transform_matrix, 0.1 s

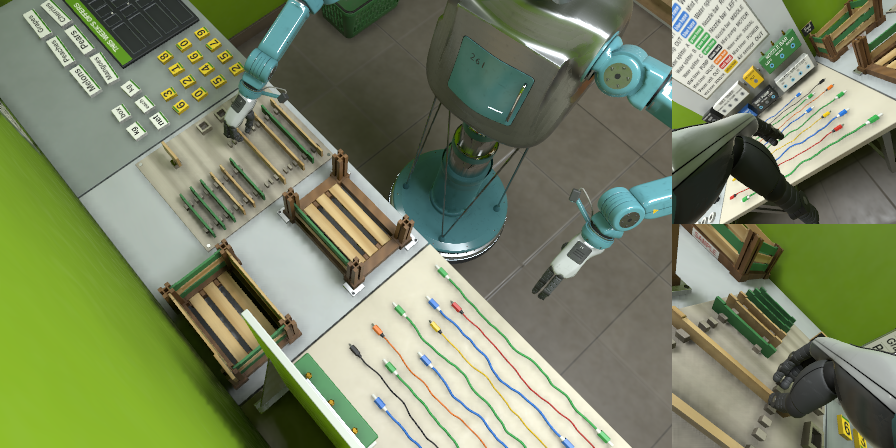R 535 -483 52, 0 0 -100, 99 -16 0, 15, tips 15 32 124, 24 62 125, 7 62 125. L 407 389 219, 0 0 -100, -100 0 0, 96, tips 15 12 123, 21 -106 124, 4 -106 125. Base. Camera 1031 268 1476, -29 -24 -92, -64 77 0
right matrix: 0.157 0.988 0.003 0.535 0.988 -0.157 0.002 -0.483 0.002 0.003 -1.000 0.052; gripper: 0.015; thumb: 0.015 0.032 0.124; index: 0.024 0.062 0.125; middle: 0.007 0.062 0.125
left matrix: 0.000 -1.000 -0.001 0.407 -1.000 0.000 0.000 0.389 0.000 0.001 -1.000 0.219; gripper: 0.096; thumb: 0.015 0.012 0.123; index: 0.021 -0.106 0.124; middle: 0.004 -0.106 0.125
base: 0.000 0.000 0.000

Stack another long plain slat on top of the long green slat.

right matrix: 0.157 0.988 -0.005 0.533 0.988 -0.157 0.000 -0.483 -0.001 -0.005 -1.000 0.041; thumb: 0.015 0.033 0.124
